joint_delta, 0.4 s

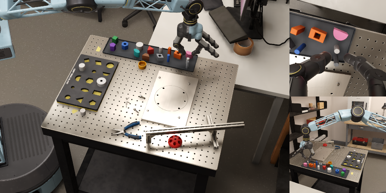R joints 32 68 40 53 -40 68 24, 936 -254 960, 4 -2 -100, 92 -39 5, 24, tips 0 -25 176, 30 124 157, 0 23 178, -30 125 157. Torso joints 557. Base. Camera 283 -1594 2383, 20 61 -76, 95 -30 1

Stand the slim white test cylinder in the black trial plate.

R497516487508496469505491t500506500i500500500m500495500r500499500 B500500500
